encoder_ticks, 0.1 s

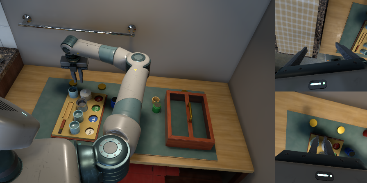R joints 88 30 -91 85 -99 85 -110, 714 -183 112, 13 -4 -99, -26 -96 1, 22. L joints 99 42 -83 90 -83 103 -131, 648 275 280, 0 0 -100, 0 -100 0, 128. Torso joints 688. Base. Camera -227 -185 1015, 64 -24 -73, -27 -96 8
3045,2395,1011,3017,918,3017,802,22,3176,2525,1105,3074,1102,3221,563,128,688,0,0,2048

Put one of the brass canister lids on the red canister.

3026,2305,1011,2838,913,2985,716,58,3176,2526,1105,3075,1102,3221,563,128,688,0,0,2048
